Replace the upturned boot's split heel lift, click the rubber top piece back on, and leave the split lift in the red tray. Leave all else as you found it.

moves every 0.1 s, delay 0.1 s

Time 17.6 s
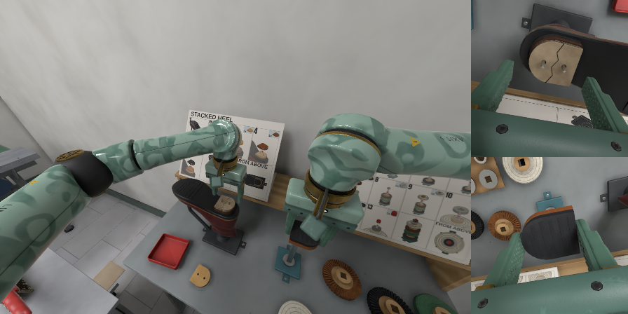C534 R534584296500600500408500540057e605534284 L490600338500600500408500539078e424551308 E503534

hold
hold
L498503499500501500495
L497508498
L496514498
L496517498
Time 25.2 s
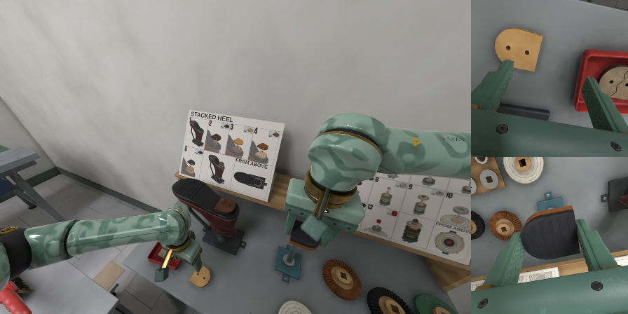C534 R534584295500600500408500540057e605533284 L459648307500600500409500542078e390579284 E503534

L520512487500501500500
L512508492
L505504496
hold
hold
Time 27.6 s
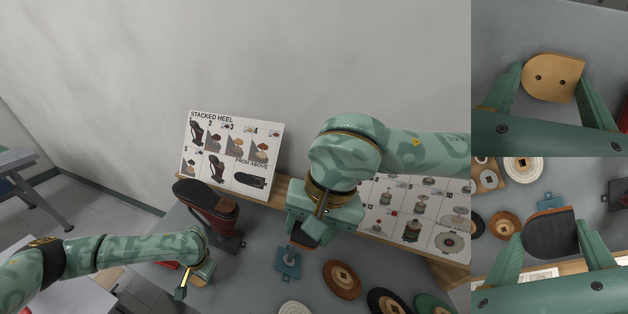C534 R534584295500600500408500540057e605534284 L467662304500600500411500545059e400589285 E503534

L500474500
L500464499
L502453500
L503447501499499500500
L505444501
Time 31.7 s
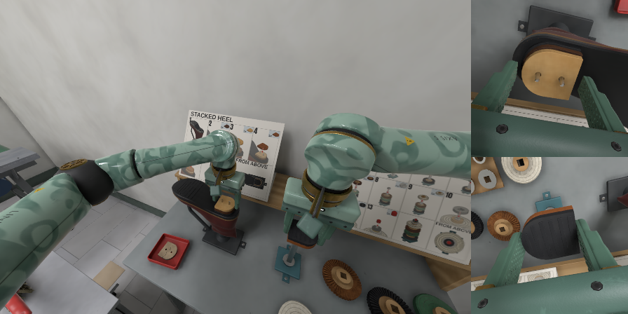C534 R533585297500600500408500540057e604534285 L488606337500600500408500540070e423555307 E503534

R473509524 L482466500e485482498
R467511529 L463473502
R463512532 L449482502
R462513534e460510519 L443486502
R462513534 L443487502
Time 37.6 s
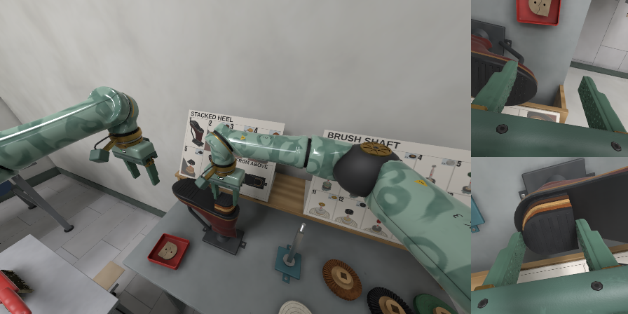C534 R490604337500600500409500541072e553544302 L428583340500600500408500539070e382544287 E503534

hold
R500497499
R500493499
R500486498
R500477497
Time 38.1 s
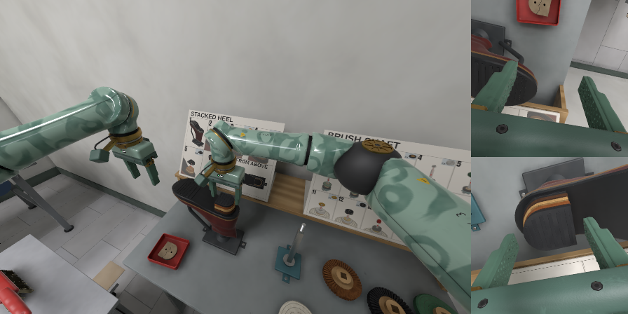C534 R490602337500600500409500541074e553542302 L428583340500600500408500539070e382544287 E503534

R499468492
R497464483e505482498
R496466476
R495472475
R496480480
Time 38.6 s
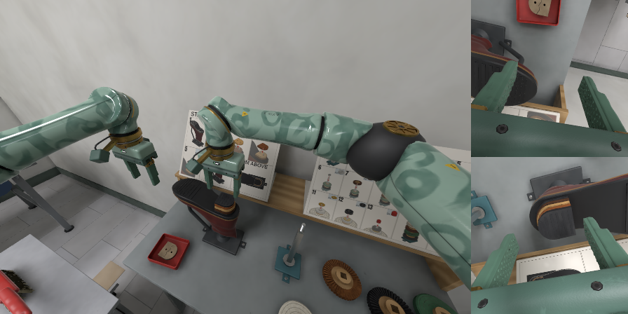C534 R488586330500600500409500541074e554534301 L428583340500600500408500539070e382545287 E503534

R498488486
R499493492
hold
hold
hold
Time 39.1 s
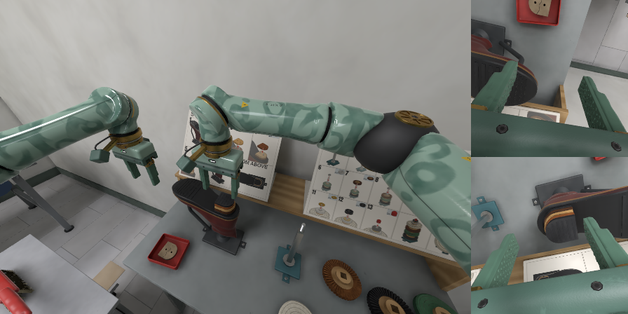C534 R487581325500600500409500541074e555530301 L428583340500600500408500539070e382545287 E503534

hold
hold
hold
hold
hold
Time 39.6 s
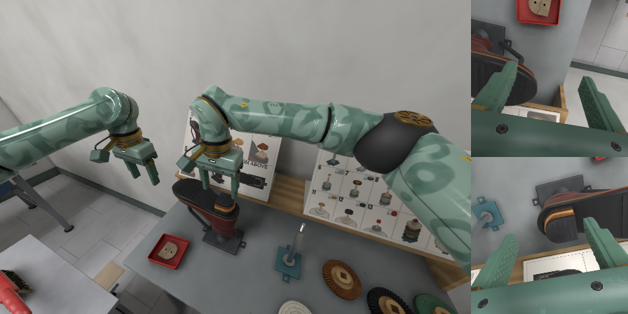C534 R487581325500600500409500541074e555530301 L428583340500600500408500539070e382545287 E503534

hold
hold
hold
hold
hold
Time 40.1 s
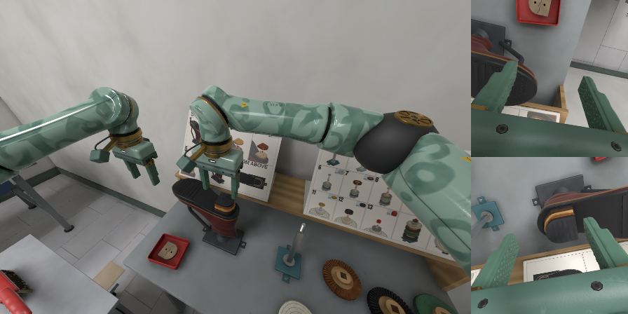C534 R487581325500600500409500541074e555530301 L428583340500600500408500539070e382545287 E503534

done
